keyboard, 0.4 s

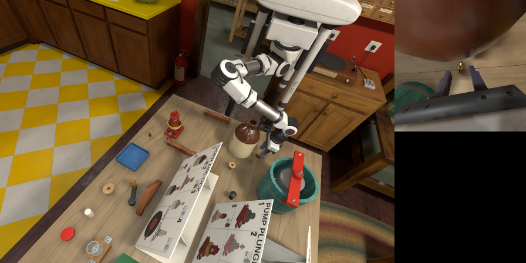R 432 794 550, -16 99 6, 31 0 95, 42. Base. Camera 1613, 9 77 63, 99 -11 0

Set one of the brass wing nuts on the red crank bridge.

> a1 f31 x15
